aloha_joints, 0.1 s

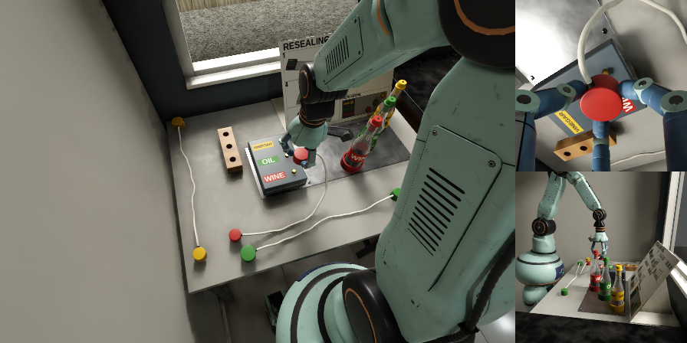R joints 5 12 128 0 32 -124, 372 -35 145, 5 -1 -100, -47 88 -3, 36, tips 0 -26 146, 23 14 146, -22 13 145. Torso joints 311. Base. Head -17 59. Camera 34 191 698, 49 -15 -86, -29 -96 0
[0.089, 0.202, 2.238, 0.004, 0.565, -2.158, 0.26, 0.000, -0.026, 0.146, 0.023, 0.014, 0.146, -0.022, 0.013, 0.145, 0.311, 0.000, 0.000, 0.000, -0.289, 1.029]

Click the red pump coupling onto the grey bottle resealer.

[0.074, 0.224, 2.240, 0.016, 0.536, -2.247, 0.15, 0.000, -0.016, 0.142, 0.009, 0.007, 0.140, -0.009, 0.007, 0.139, 0.311, 0.000, 0.000, 0.000, -0.290, 1.028]
